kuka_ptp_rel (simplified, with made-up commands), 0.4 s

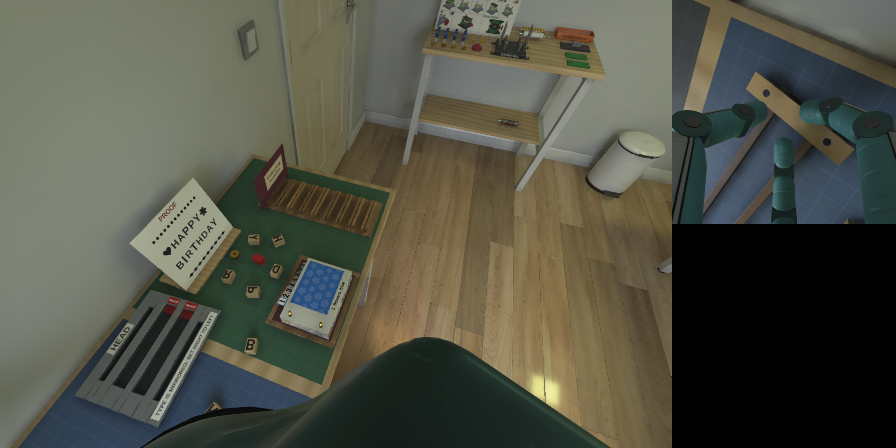R joints -46 39 52 61 -53 101, 429 535 41, 5 48 -88, 19 -87 -46, 31, tips 0 -24 152, 21 12 152, -21 12 152. Torso joints 698. Base. Head -52 52. Camera 77 -59 737, 39 -49 -78, -78 -62 0

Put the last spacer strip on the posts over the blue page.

PTP_REL {A1 -0.31, A2 1.51, A3 -5.71, A4 3.26, A5 1.59, A6 -3.45}
GRIP(31.1)
